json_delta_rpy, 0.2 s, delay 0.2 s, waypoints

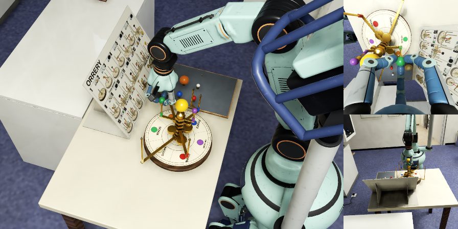R 403 -34 232, 0 0 -100, 88 -47 1, 17, tips 0 -17 145, 14 8 145, -14 8 145. Base. Camera 113 698 1265, 19 -54 -82, -92 -38 4

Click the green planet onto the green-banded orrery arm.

{"arm": {"position": {"x": -0.1, "y": 0.1, "z": -1.1}, "grip": 0.02, "thumb": {"thumb_x": 0.0, "thumb_y": 10.6, "thumb_z": -4.7}, "index": {"index_x": -14.5, "index_y": -8.2, "index_z": -8.4}, "middle": {"middle_x": 14.6, "middle_y": -8.2, "middle_z": -8.4}}, "base": {"forward": -0.6, "left": 0.0, "turn_left": 0.0}}
